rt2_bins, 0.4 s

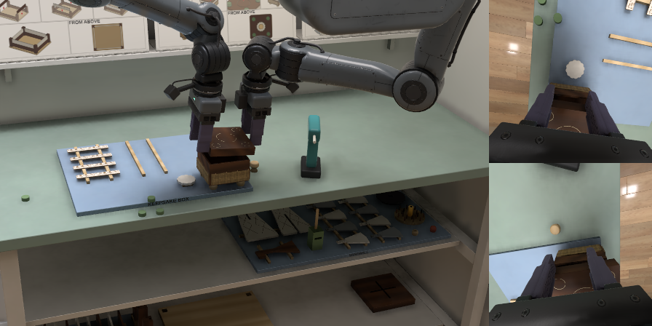R 343 71 901, 7 3 -100, -100 1 -7, 50. L 324 208 910, 7 9 -99, 100 -1 7, 50. Base. Camera -1166 676 1630, 83 -33 -44, -35 -94 4

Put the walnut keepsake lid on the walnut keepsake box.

0 129 127 114 126 127 127 119 129 129 113 124 126 126 120 128 128 128
